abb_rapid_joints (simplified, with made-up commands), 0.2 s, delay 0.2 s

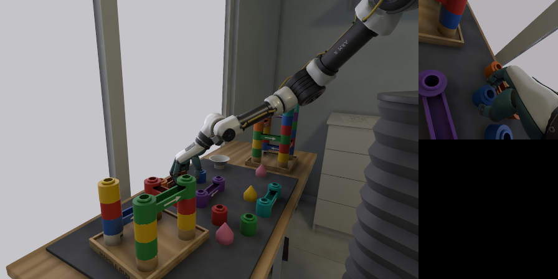R joints -12 46 73 42 -30 13, 340 -592 42, 0 0 -100, 94 -34 0, 35, tips 16 23 124, 24 73 125, 6 73 125, -10 40 63, -21 39 57. Torso joints 457. Base. Camera 684 106 410, -51 -82 -27, -85 52 2
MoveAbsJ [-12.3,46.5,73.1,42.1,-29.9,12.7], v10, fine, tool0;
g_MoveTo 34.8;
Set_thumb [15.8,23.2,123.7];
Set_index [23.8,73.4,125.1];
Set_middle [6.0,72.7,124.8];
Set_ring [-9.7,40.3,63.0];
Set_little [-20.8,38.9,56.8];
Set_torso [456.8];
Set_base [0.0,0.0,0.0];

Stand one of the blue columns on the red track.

MoveAbsJ [-15.2,49.5,77.4,41.2,-30.8,17.9], v100, fine, tool0;
g_MoveTo 19.8;
Set_thumb [15.9,37.4,121.3];
Set_index [22.7,64.7,124.1];
Set_middle [6.0,65.4,123.2];
Set_ring [-9.7,40.3,58.3];
Set_little [-20.1,39.9,54.0];
Set_base [0.2,0.1,0.0];
